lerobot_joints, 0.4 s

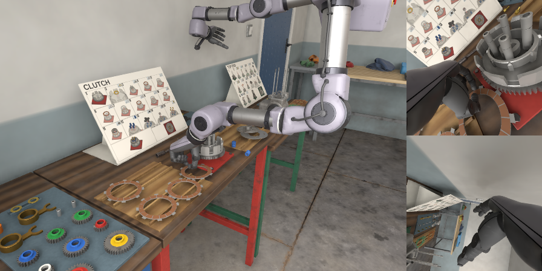R joints 71 -4 17 104 97 -152, 643 -365 338, -59 -67 -45, 68 -71 16, 96, tips 15 -12 123, 26 105 124, 5 106 125, -16 106 122, -40 102 103. L joints -16 15 100 18 -50 -9, 376 346 7, -5 3 -100, -99 16 6, 0, tips 16 -34 109, 22 -56 110, 5 -44 74, -11 -40 66, -27 -38 59. Torso joints 599. Base. Camera -110 1019 492, 49 -77 -40, -84 -54 2
{"right_j1.pos": 71.5, "right_j2.pos": -3.9, "right_j3.pos": 16.9, "right_j4.pos": 104.0, "right_j5.pos": 96.6, "right_j6.pos": -152.1, "right_grip.pos": 100, "right_thumb_x.pos": 15.0, "right_thumb_y.pos": -12.1, "right_thumb_z.pos": 123.1, "right_index_x.pos": 25.9, "right_index_y.pos": 105.4, "right_index_z.pos": 124.4, "right_middle_x.pos": 5.0, "right_middle_y.pos": 106.3, "right_middle_z.pos": 125.3, "right_ring_x.pos": -16.1, "right_ring_y.pos": 106.2, "right_ring_z.pos": 121.7, "right_little_x.pos": -39.7, "right_little_y.pos": 102.0, "right_little_z.pos": 103.2, "left_j1.pos": -15.8, "left_j2.pos": 15.5, "left_j3.pos": 99.9, "left_j4.pos": 18.3, "left_j5.pos": -50.2, "left_j6.pos": -8.6, "left_grip.pos": 0, "left_thumb_x.pos": 15.6, "left_thumb_y.pos": -34.4, "left_thumb_z.pos": 108.7, "left_index_x.pos": 21.7, "left_index_y.pos": -55.8, "left_index_z.pos": 109.7, "left_middle_x.pos": 5.0, "left_middle_y.pos": -43.5, "left_middle_z.pos": 73.9, "left_ring_x.pos": -11.3, "left_ring_y.pos": -40.2, "left_ring_z.pos": 65.8, "left_little_x.pos": -27.0, "left_little_y.pos": -37.6, "left_little_z.pos": 59.3, "t1.pos": 598.9, "forward.pos": 0.0, "left.pos": 0.0, "turn_left.pos": 0.0}

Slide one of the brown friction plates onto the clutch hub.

{"right_j1.pos": 71.5, "right_j2.pos": -3.9, "right_j3.pos": 16.9, "right_j4.pos": 104.0, "right_j5.pos": 96.6, "right_j6.pos": -152.1, "right_grip.pos": 100, "right_thumb_x.pos": 15.0, "right_thumb_y.pos": -12.0, "right_thumb_z.pos": 123.1, "right_index_x.pos": 25.9, "right_index_y.pos": 105.4, "right_index_z.pos": 124.4, "right_middle_x.pos": 5.0, "right_middle_y.pos": 106.3, "right_middle_z.pos": 125.3, "right_ring_x.pos": -16.1, "right_ring_y.pos": 106.2, "right_ring_z.pos": 121.8, "right_little_x.pos": -39.7, "right_little_y.pos": 102.0, "right_little_z.pos": 103.2, "left_j1.pos": -15.8, "left_j2.pos": 15.5, "left_j3.pos": 99.9, "left_j4.pos": 18.3, "left_j5.pos": -50.1, "left_j6.pos": -8.6, "left_grip.pos": 0, "left_thumb_x.pos": 16.6, "left_thumb_y.pos": -44.3, "left_thumb_z.pos": 103.8, "left_index_x.pos": 20.6, "left_index_y.pos": -47.8, "left_index_z.pos": 104.8, "left_middle_x.pos": 5.0, "left_middle_y.pos": -43.6, "left_middle_z.pos": 68.7, "left_ring_x.pos": -11.4, "left_ring_y.pos": -40.2, "left_ring_z.pos": 60.6, "left_little_x.pos": -27.1, "left_little_y.pos": -37.6, "left_little_z.pos": 55.5, "t1.pos": 598.9, "forward.pos": 0.0, "left.pos": 0.0, "turn_left.pos": 0.0}
